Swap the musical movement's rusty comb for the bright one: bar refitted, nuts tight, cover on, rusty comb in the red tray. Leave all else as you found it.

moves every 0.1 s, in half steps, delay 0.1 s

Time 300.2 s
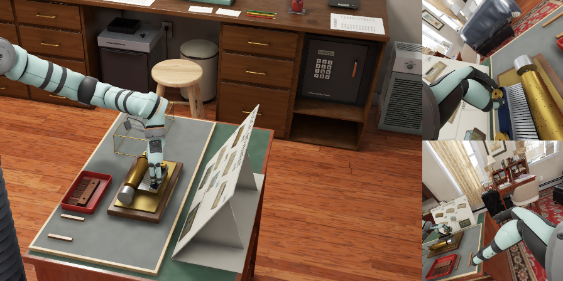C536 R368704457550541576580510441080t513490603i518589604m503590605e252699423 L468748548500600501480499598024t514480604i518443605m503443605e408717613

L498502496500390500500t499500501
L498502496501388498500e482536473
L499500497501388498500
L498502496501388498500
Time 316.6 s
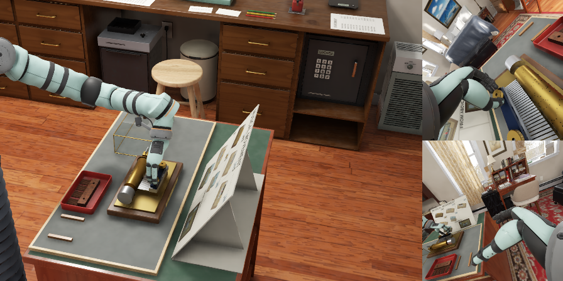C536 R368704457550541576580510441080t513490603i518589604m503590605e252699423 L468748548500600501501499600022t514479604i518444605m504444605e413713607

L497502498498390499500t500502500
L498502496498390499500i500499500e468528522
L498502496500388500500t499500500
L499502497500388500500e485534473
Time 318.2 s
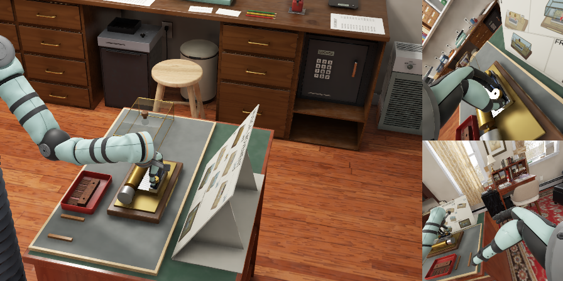C536 R368704456550541576580510441080t513490603i518589604m503590605e252699423 L469749548500600499479499402028t513481604i518440605m504441605e396725551

L497498498503502499500t499498500i500502500m500503500
Lt499496500i500504500m500505500
L497500498500502500500i500504500e508502513
L496500499500504500500t500496500i500504500m500505500e507502512
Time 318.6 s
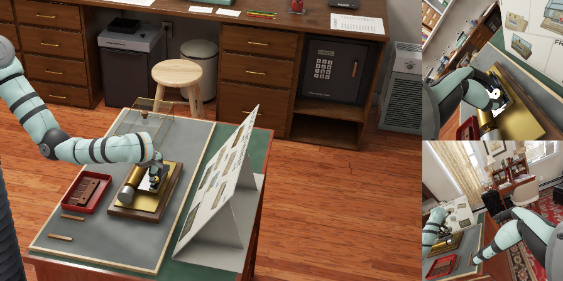C536 R368704456550541576580510441080t513490603i518589604m503590605e252699423 L469748548500600500479500402023t513479604i518443605m504444605e396725551

Li500504500m500505500
L498500499500510500500t500497500i500505500m500505500
L498500499500546500500t500499500i499501500m500501500
L498500499500584500500t501494499i499503499m500501499
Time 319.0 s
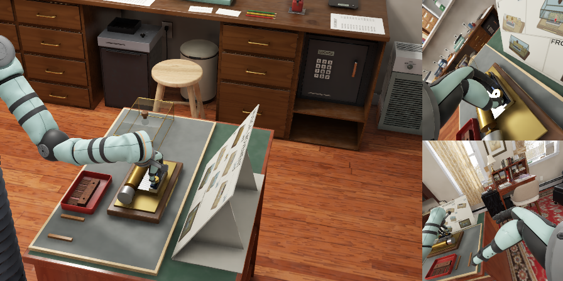C536 R368704456550541576580510441080t513490603i518589604m503590605e252699423 L469748548500600500469500405018t512477604i518446606m503447606e395725551

L497502498500602500500t501490497i499505498m500502498e509548641
L494502498500608500500t500488497i500506498m500503498
L494502498500608500500m500504498
L496502499499606502500i500508498m500505498e524484661
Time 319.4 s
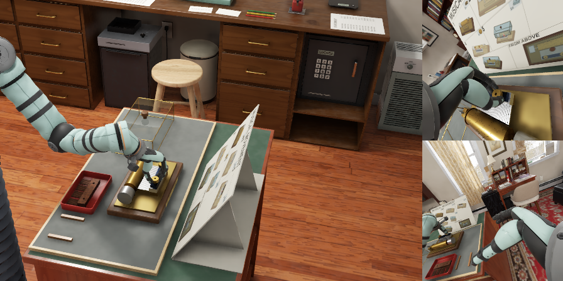C536 R368704457550541576580510441080t513490603i518589604m503590605e252699423 L469748548501600501412501453016t514475604i518446605m503447605e395735575

L496500499499606502500t498490497
L494500501499608502500m501506498
L496500502499608502500
L497500501499606502500
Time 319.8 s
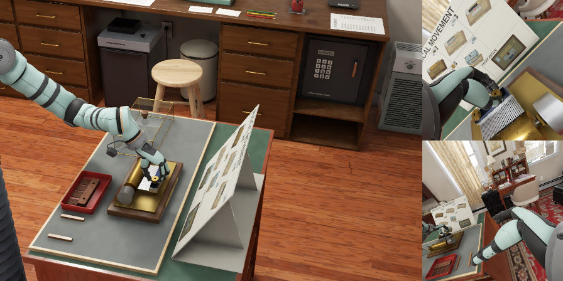C536 R368704457550541576580510441080t513490603i518589604m503590605e252699423 L468749547500600501405500532015t514474604i518447605m503446605e400730603

L497500501498606503500
L499500502498606503500
L499500502497606501500
L499500502497606501500e536472469
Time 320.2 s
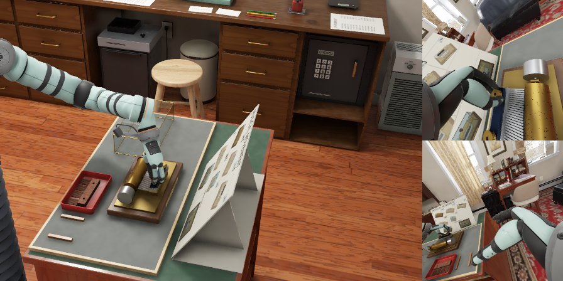C536 R368704457550541576580510441080t513490603i518589604m503590605e252699423 L468749548500600501458499591015t514475604i518448605m503447605e405720613

L500500500499606502500
L498500499499606502500t496490497i499506498
L498498499500606500500
L498498499500600500500
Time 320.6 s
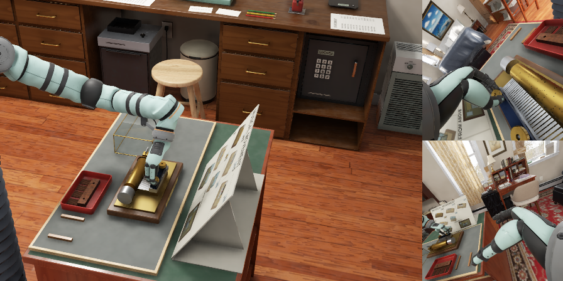C536 R368704457550541576580510441080t513490603i518589604m503590605e252699423 L468749548500600500527500596015t516475604i518448605m503447605e414713603

L497498498500562500500
L497496498500522500500
Lt494490497
hold
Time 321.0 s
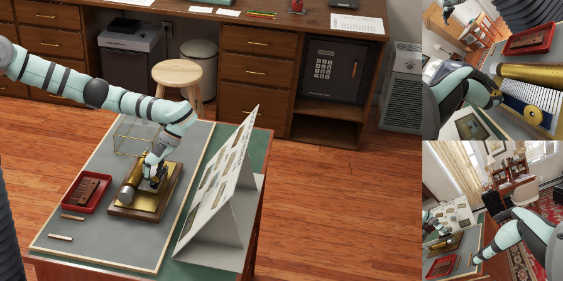C536 R368704457550541576580510441080t513490603i518589604m503590605e252699423 L468749548500600499569501573015t516475604i517447605m503447605e420706592

Lt495492498i500505499m500504499
Lt498497500i500502500m500501500
Lt500501500i500499500m500499500
Lt500501500i500498500
Lt499502500i500498500m500498500
Lt499502500i500497500m500497500
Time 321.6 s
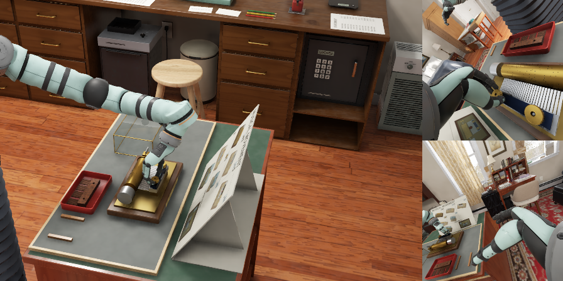C536 R368704457550541576580510441080t513490603i518589604m503590605e252699423 L468749548500600500569500573018t517477605i518446605m503446605e420706591

Lt499506500i500494500m500493500
Lt497507500i500493500m500493500
hold
Lt498502500
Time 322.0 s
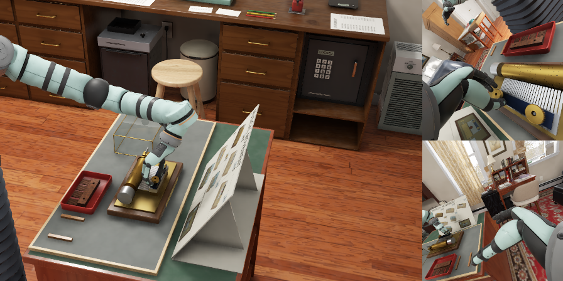C536 R368704457550541576580510441080t513490603i518589604m503590605e252699423 L469748548500600500569500573030t515483605i518440605m503440605e420706591

Lt499500500
hold
hold
Lt499500500
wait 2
L496498499502498501500t500497500i500502500m500501500
L496498499502488501500t500493499i500505499m500503499
L496498499501450498500t500498500i500501500m500501500
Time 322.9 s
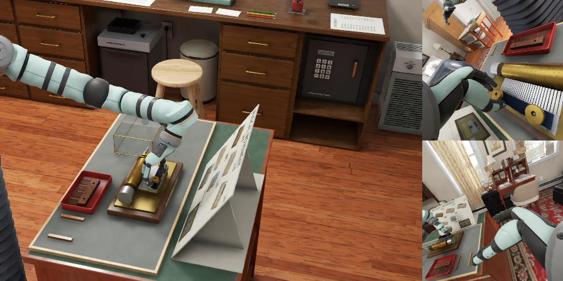C536 R368704457550541576580510441080t513490603i518589604m503590605e252699423 L469748548499600500567500574031t513483605i518439605m503439605e420705591

L496496499501410498500t500494499i500504499m500503499e464546579
L496496502500392500500t500501500i500499500m500501500
L497498501498390499500
L497500498499390497500e449534565
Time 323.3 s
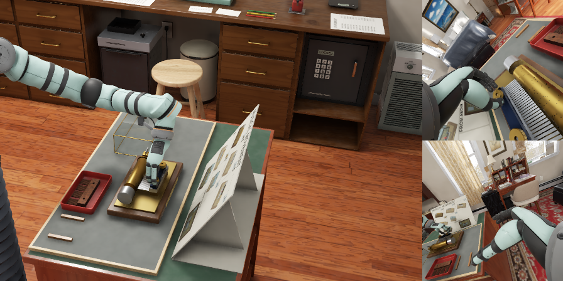C536 R368704457550541576580510441080t513490603i518589604m503590605e252699423 L468748548499600501507499600025t513479604i518442605m503441605e413713605

L497504498498388499500
L498504496498388499500e463530530
L498504496498398499500
L498502496498438499500
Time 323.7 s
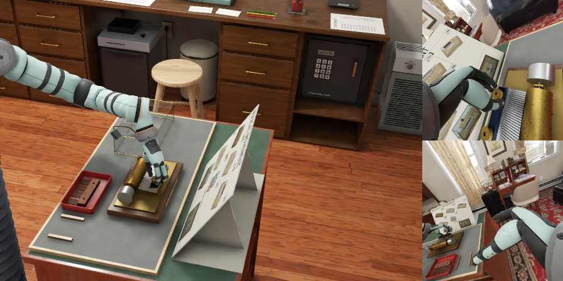C536 R368704457550541576580510441080t513490603i518589604m503590605e252699423 L468748548499600500430499572027t513480604i518440605m503441605e405720615

L498502496501478498500
hold
L497500498500500500500
L497500498t500498500i500501500m500502500
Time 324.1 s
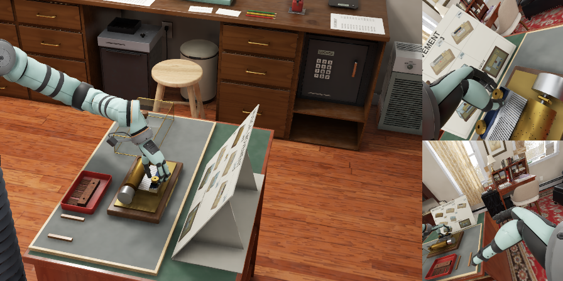C536 R368704457550541576580510441080t513490603i518589604m503590605e252699423 L469748548500600500418500558027t513480604i518440605m503441605e403722614

Lt500496500i500504500m500504500
L496502495500502500500m500504500
Lt500496500i500504500m500504500
L497502498500502500500t500496500i500504500m500504500
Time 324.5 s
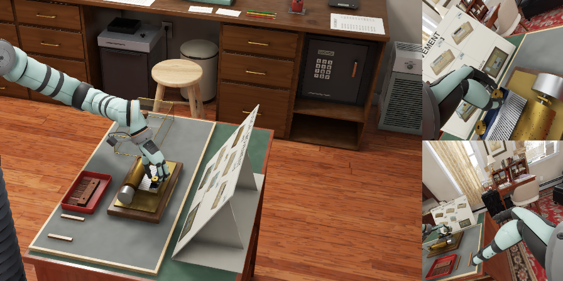C536 R368704457550541576580510441080t513490603i518589604m503590605e252699423 L469748548500600500419500558021t513477604i518444605m503445605e403722614

Lt500501500m500504500
L498502499502510501500t500501500i500499500m501500500
L497502498502548501500t500495499i500502499m500501499e503486514
L496502499502588501500t501490498i500505499m500502499
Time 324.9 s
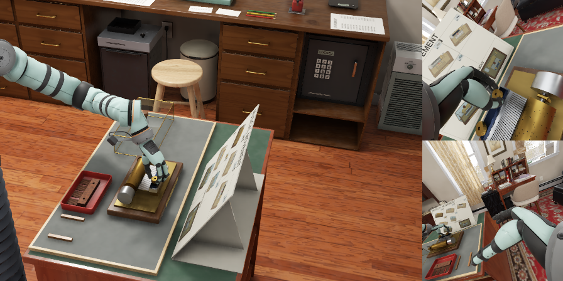C536 R368704457550541576580510441080t513490603i518589604m503590605e252699423 L469749548500600500424499565020t513478604i518445605m504446605e404721614

L497500501500604500500t501488496i500507498m500504498e523472494
L498500499498606499500t500490497
L498500496499608502500i499508497m501506498
L498498496499608502500t495491498i499507498
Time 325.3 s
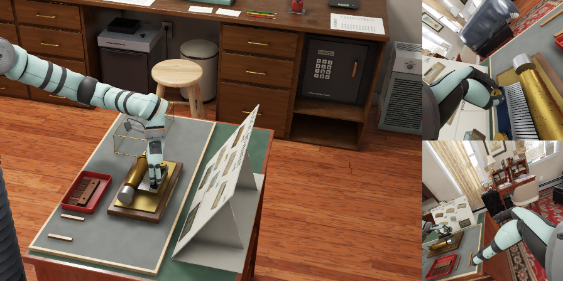C536 R368704457550541576580510441080t513490603i518589604m503590605e252699423 L468749548500600501482499598015t516474604i518446605m503446605e409716612

L499498497500610500500
L498498499500602500500
L497496498500564500500t493491497m500504499
hold
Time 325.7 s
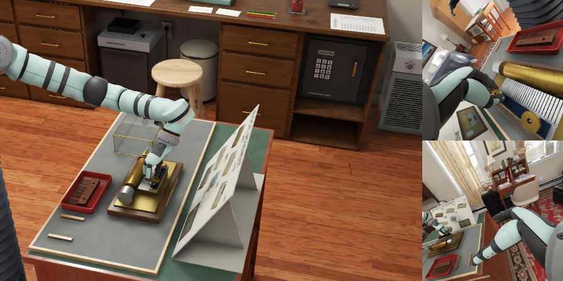C536 R368704457550541576580510441080t513490603i518589604m503590605e252699423 L468749548500600499562501578015t518474604i517447605m504447605e419707596

Lt492490497
hold
Lt495492498i500504499m500503499
Lt499497499i500501499m500501499
Lt501500500i500499500m500499500
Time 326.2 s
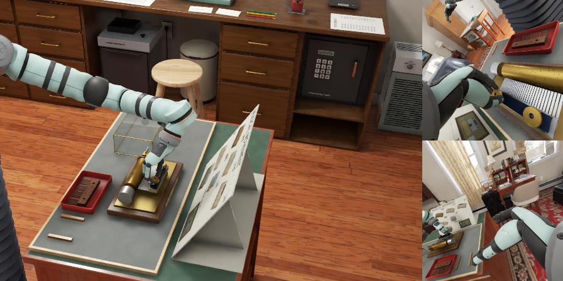C536 R368704457550541576580510441080t513490603i518589604m503590605e252699423 L468749548500600499566501575016t515475605i518447605m503447605e420705593

Lt501501500i500498500
Lt500502500i500498500m500498500
Lt499502500i500498500m500497500
Lt498506499i500494500m500493500
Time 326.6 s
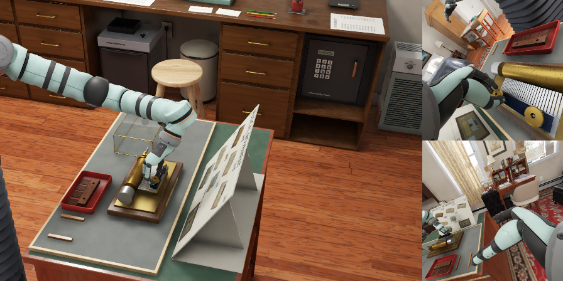C536 R368704457550541576580510441080t513490603i518589604m503590605e252699423 L469748548500600500566500575020t517477605i518445605m503445605e420705593

Lt497507499m500493500
Lt497506500i500495501
Lt497503500
Lt498500500
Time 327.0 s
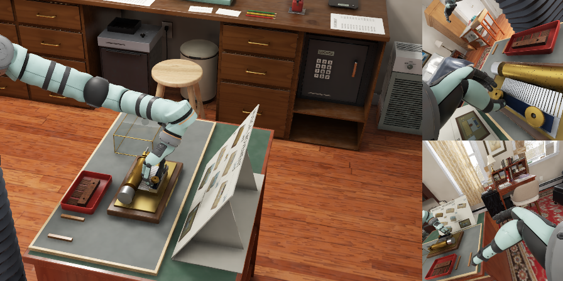C536 R368704457550541576580510441080t513490603i518589604m503590605e252699423 L469748548500600500566500575033t514484604i518439605m503438605e420705593

Lt499499500
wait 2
L493480503t500503500i500496500m500496500
L492462512501496498500
L485460543502488494500t500503500
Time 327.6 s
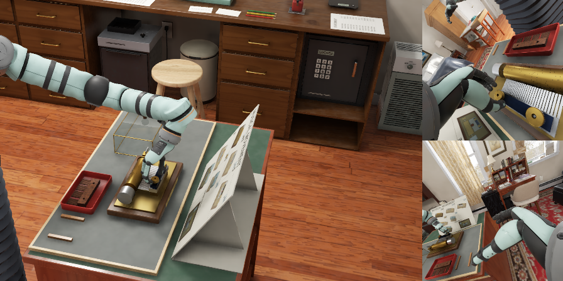C536 R368704456550541576580510441080t513490603i518589604m503590605e252699423 L468745549500600500565500576035t513484604i518436606m503436605e420705594

L476466578502478489500e470510603
L469474597503470485500
L467480603502466482500
L467484603502462479500
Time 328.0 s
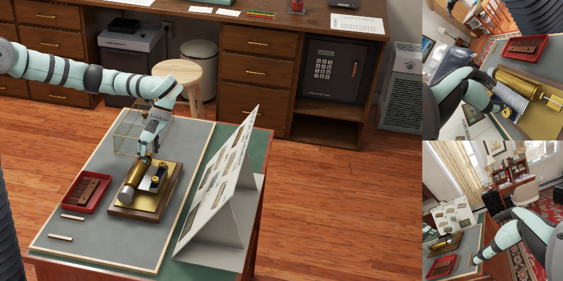C536 R368704457550541576580510441080t513490603i518589604m503590605e252699423 L464739566510599502550493586040t513486604i518434606m503434605e414706614

L467488603501458477500e413514605
L468492601500456476500e401524590
L470494603497456476500e394532571
L470496605495456475500e389542553
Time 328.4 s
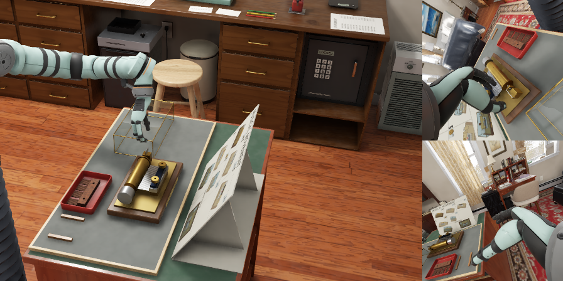C536 R368704457550541576580510441080t513490603i518589604m503590605e252699423 L458736589527596507518488598040t513486604i518434606m503434605e395708638

L469498607493458474500e388550533
L469502607492462476500
L470504603493464478500
L474508593493470481500
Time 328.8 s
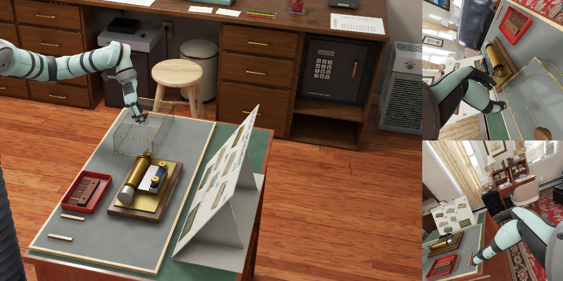C536 R368703457550541576580510441080t513490603i518589604m503590605e252699423 L451735613542590511486494599040t513486604i518434606m503434605e370717647

L478514579496478485500
L484520557498486492500e467530480
L489520534499492494500
L496512514
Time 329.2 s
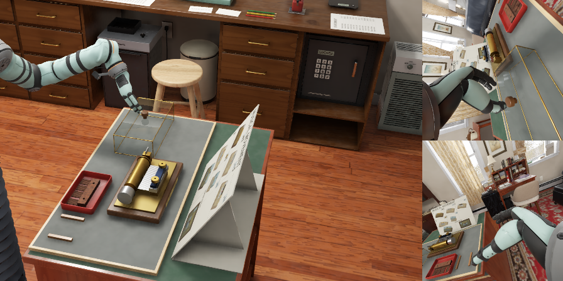C536 R367703457550541576580510441080t513490603i518589604m503590605e252699423 L448737627548586514473500596040t513486604i518434606m503434605e354724646

hold
L499502497502498501500
hold
hold
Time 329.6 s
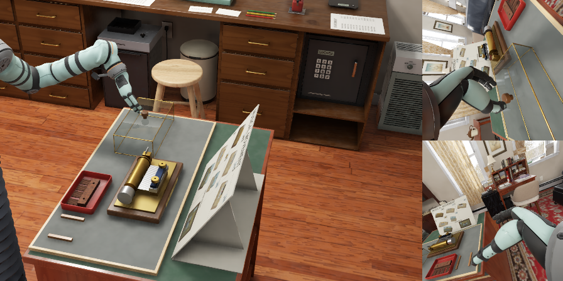C536 R368703457550541576580510441080t513490603i518589604m503590605e252699423 L447738630549586515471500596040t513486604i518434606m503434605e353726645

L511518498
L523536498
L522536500
L516528501
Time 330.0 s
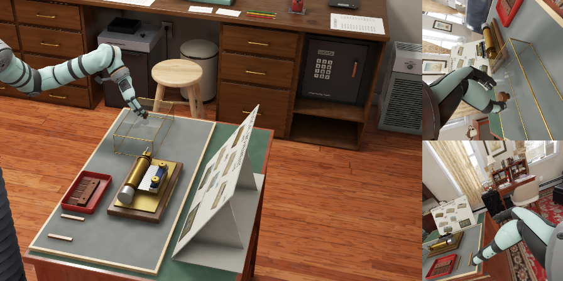C536 R368703457550541576580510441080t513490603i518589604m503590605e252699423 L450743630549586515471500596040t513486604i518434606m503434605e354727643

L510520499
L507514497
L504508498
hold
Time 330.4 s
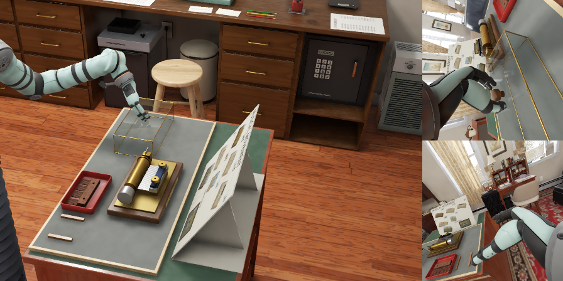C536 R368703457550541576580510441080t513490603i518589604m503590605e252699423 L452747631549586515471500596040t513486604i518434606m503434605e356729641

hold
hold
hold
L501500496
L502500494
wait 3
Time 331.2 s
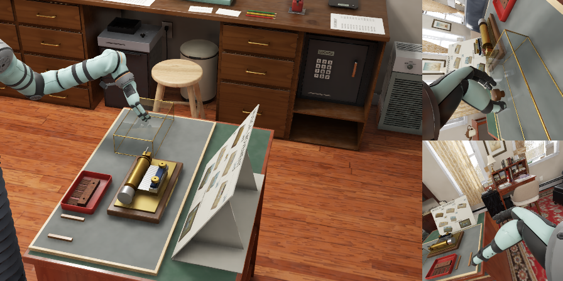C536 R368703457550541576580510441080t513490603i518589604m503590605e252699423 L453747631549586515471500596040t513486604i518434606m503434605e357729641

Lt500495500i500506500m501505500
hold
Lt500495500i500506500m500505500
Lt500496500i500506500m500505500
Lt500496500i500506500m500505500
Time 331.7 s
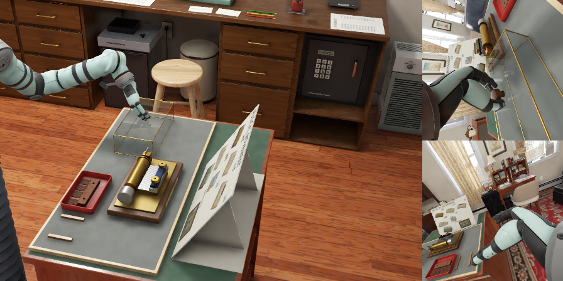C536 R368703457550541576580510441080t513490603i518589604m503590605e252699423 L453747631549586515471500596030t513482604i518440606m504439605e357729641

Li500506500m500505500
Lt500496500i500507500m500505500
Lt500501500i500506500m500505500
Li500502499m500505500
